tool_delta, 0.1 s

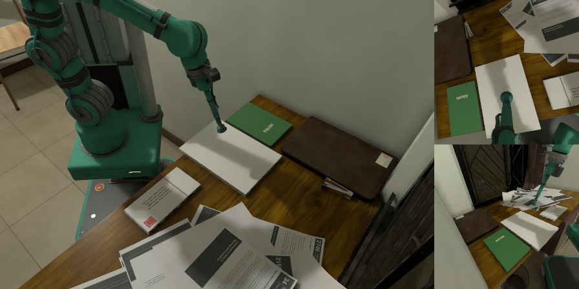R 15 684 691, 30 95 -10, -70 15 -69, 40. Camera 833, 0 74 68, 100 0 0

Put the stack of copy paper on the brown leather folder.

R481499529505501517500
